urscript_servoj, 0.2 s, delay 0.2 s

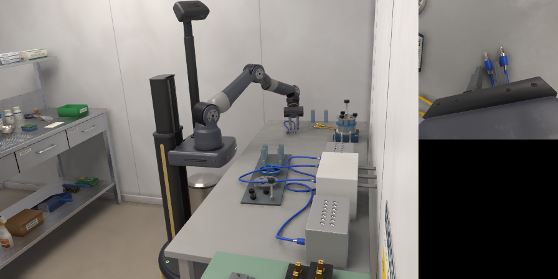R joints -56 70 43 -26 95 -40, 439 389 33, 12 -60 -79, -98 -19 -1, 28. Torso joints 509. Base. Camera 769 -1723 692, -36 88 -31, 93 35 -9
servoj([-0.9792, 1.2173, 0.7511, -0.4562, 1.6638, -0.7029])
rq_move(190)
set_torso([0.509])
set_base([0.000, 0.000, 0.0000])

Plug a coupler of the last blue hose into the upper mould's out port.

servoj([-0.9649, 1.2163, 0.8021, -0.4612, 1.6128, -0.6922])
set_base([0.000, 0.000, 0.0001])
